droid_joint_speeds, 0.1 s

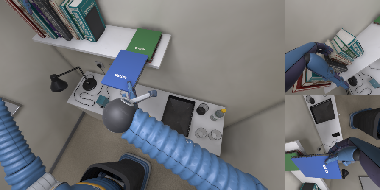R joints 136 45 -90 118 107 -77 -131, 578 -65 768, 83 47 -29, -25 -15 -96, 9, tips 15 30 146, 23 55 142, 5 55 142, -9 36 57. L joints 135 35 -89 50 91 -98 15, 774 413 952, 0 0 -100, -100 0 0, 116, tips 15 27 139, 23 -111 142, 6 -111 142, -10 -112 137. Torso joints 414. Camera 361 -256 1234, 37 24 -90, 34 -93 -11

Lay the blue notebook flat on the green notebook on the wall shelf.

[-0.13, -0.09, -0.11, -0.30, -0.14, 0.13, -0.23, 1.00, 0.000, 0.000, 0.000, 0.000, 0.000, 0.000, 0.000, 0.000, 0.000, 0.000, 0.000, 0.000, 0.00, 0.00, 0.00, 0.00, 0.00, 0.00, 0.00, 0.00, 0.000, 0.000, 0.000, 0.000, 0.000, 0.000, 0.000, 0.000, 0.000, 0.000, 0.000, 0.000, -0.002]
